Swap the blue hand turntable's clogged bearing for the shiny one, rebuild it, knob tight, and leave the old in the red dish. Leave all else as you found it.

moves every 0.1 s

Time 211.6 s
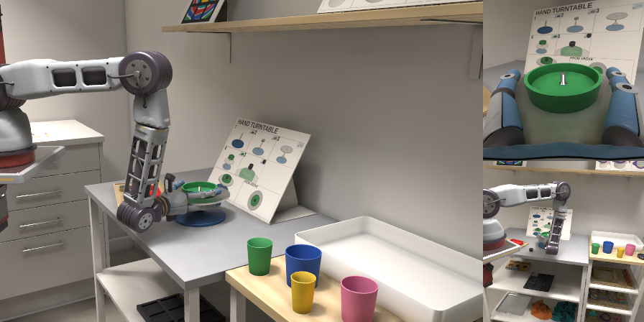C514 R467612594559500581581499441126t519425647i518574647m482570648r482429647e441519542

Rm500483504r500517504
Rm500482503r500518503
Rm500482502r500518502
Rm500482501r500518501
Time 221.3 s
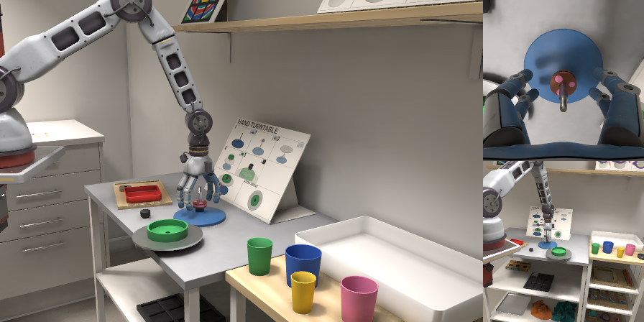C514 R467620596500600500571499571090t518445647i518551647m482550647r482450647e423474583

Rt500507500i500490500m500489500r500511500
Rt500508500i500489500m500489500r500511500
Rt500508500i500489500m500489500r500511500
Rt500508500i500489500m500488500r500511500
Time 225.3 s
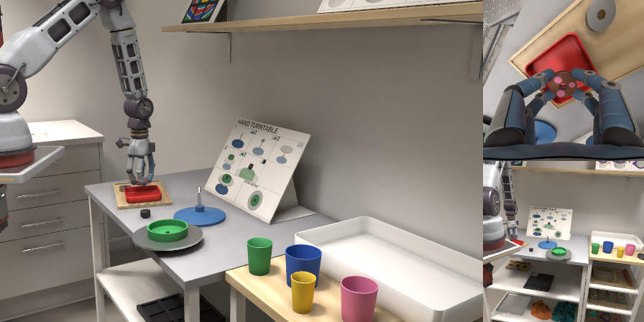C514 R413616639500600500524500597024t519480646i518519646m482520646r482480646e393463619

R502521501t500510497i501485495m501483494r501517494
R501524501i501485495r501517494
R500522500501500500500i501487495m501486495r501516494
R500517500t499507498i501488496m501488496r501514495
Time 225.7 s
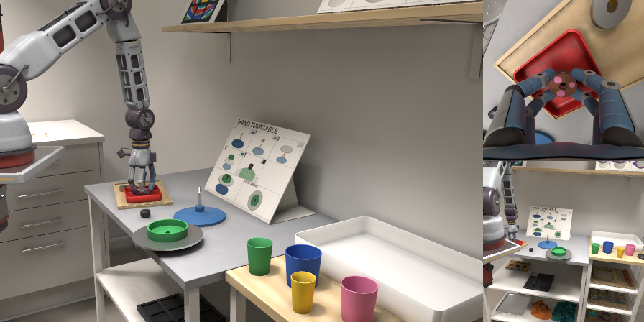C514 R413625639500600500524500597023t519480646i518519646m482519646r482480646e397470623

R500511500i501490497r501513496
Rt499506498i501491497m501490497r501512496
Ri501491497m501490497r501512496
Rt499504499i501493498m501492498r501509497
Ri501493498m501492498r501509497
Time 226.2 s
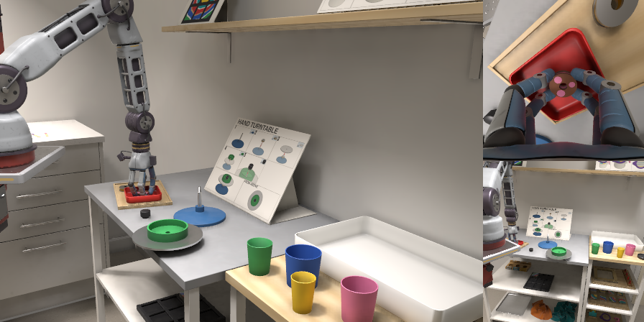C514 R413627639500600501524499597024t518480646i518519646m482520646r482480646e398472624

Rt500503499i501495498m501494498r501507498
R500501500t500501499i500498499m500498499r500503499
R500502500t500500499i500500499m500500499r500499500
Rt500499500i500501500m500501500
Rr500499500
Rt500499500i500501500m500501500r500498500
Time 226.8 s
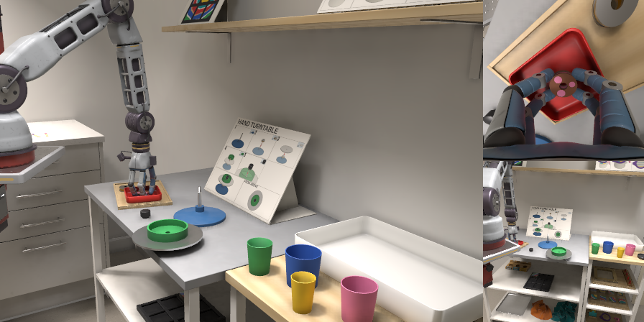C514 R413627640500600501524499597026t519479646i518521646m482522646r482479646e398472624

Rt500496500i500503500m500503500r500496500
Rt500492501i500508501m500508501r500492501
R500499499t499491501i500510501m500509501r500491501
R500488499t499492501i500510501m500509501r500491501
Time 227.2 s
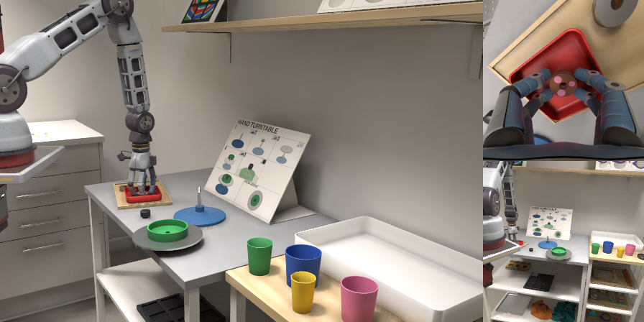C514 R413627639500600501524499597039t519472646i518527646m482527646r482473646e398472623

R498476502500498500500t500497500i500505500m500504500r500495500
R486469515500493500500t500501500i500499500m500499500r500500501
R472473529500488500500r500502500
R461486541499484500500t500502500
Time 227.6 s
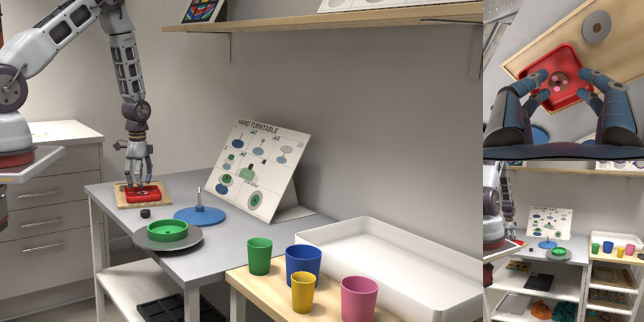C514 R408617645500600501516499599044t518470647i518530647m482530647r482469647e390464623

R459498543499483500500
R465504537500484500500r500501500
R475503525501486500500
R487502513501491501500
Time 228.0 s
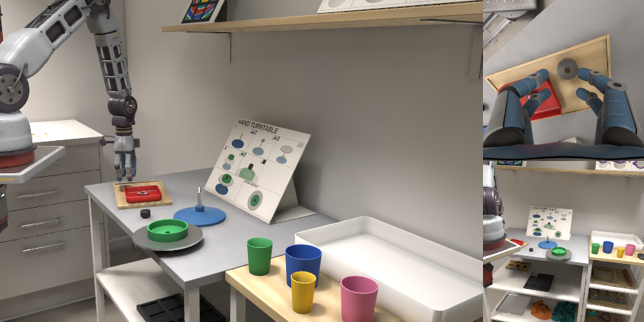C514 R394616659501600500494500600042t518471647i518529647m482529647r482471647e378465632

R495500505500496501500
hold
hold
hold
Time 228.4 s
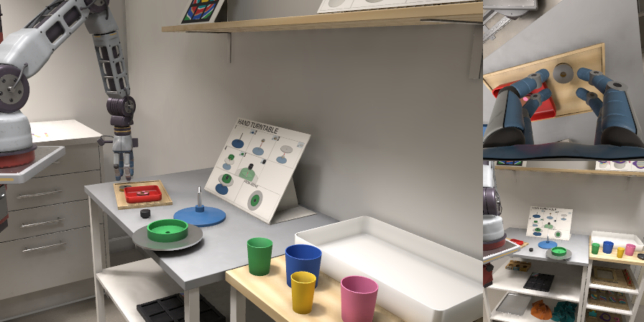C514 R392616660500600500490500600042t518471647i518529647m482529647r482471647e377465633

R501509500
R501517500
R500522500
R499521499
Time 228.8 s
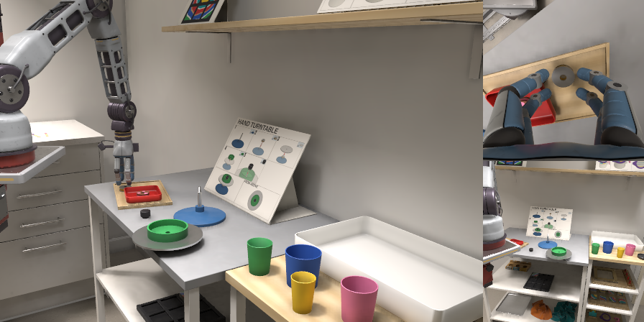C514 R393622660500600500491500600042t518471647i518529647m482529647r482471647e379469635

R500518500
R500514500
R500508500
hold
